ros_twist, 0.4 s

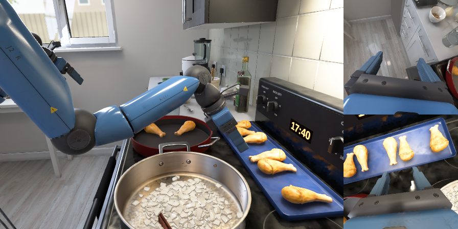R 536 -542 94, 29 -48 -83, -86 -52 0, 63. L 536 213 219, 66 10 -75, 16 -99 0, 94. Base. Camera -43 -671 388, 80 49 -34, 52 -86 -3

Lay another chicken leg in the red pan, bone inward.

right_twist: {linear: {x: -0.024, y: -0.101, z: -0.008}, angular: {x: -0.07, y: -0.06, z: 0.18}}
right_gripper: {position: 0.063}
left_twist: {linear: {x: 0.000, y: 0.000, z: 0.000}, angular: {x: 0.00, y: 0.00, z: 0.00}}
left_gripper: {position: 0.094}
cmd_vel: {linear: {x: 0.000, y: 0.000}, angular: {z: 0.000}}
